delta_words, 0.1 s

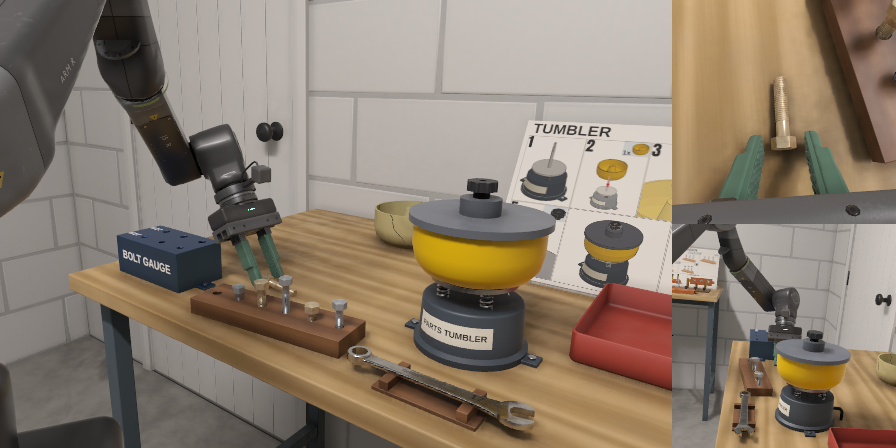R -111 295 805, 38 86 -32, -64 0 -77, 34. Base. Camera 318, 0 25 97, 100 -1 0

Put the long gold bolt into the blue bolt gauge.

R down 6 near 1 tipaway 0 B500500500
